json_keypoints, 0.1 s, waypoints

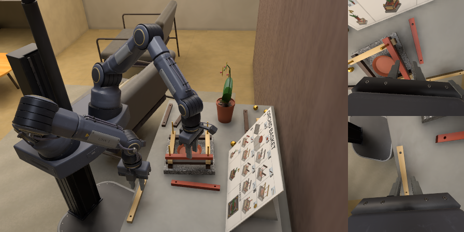R 424 -110 81, -1 0 -100, 96 29 0, 27. L 552 96 138, 0 0 -100, -5 -100 0, 34. Base. Camera 955 -640 937, -44 68 -59, 86 50 -6
{"right": {"points": [424.7, -110.8, 201.1, 401.6, -117.1, 81.2, 446.4, -103.3, 81.0]}, "left": {"points": [552.1, 95.4, 257.6, 550.3, 68.9, 137.5, 553.2, 122.7, 137.6]}, "base": [0.0, 0.0, 0.000]}

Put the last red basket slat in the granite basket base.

{"right": {"points": [420.5, -123.8, 195.9, 398.0, -130.9, 76.0, 442.1, -115.1, 75.9]}, "left": {"points": [588.6, 47.6, 196.6, 597.7, 22.1, 76.7, 579.9, 72.9, 76.6]}, "base": [-0.2, 0.7, 0.000]}
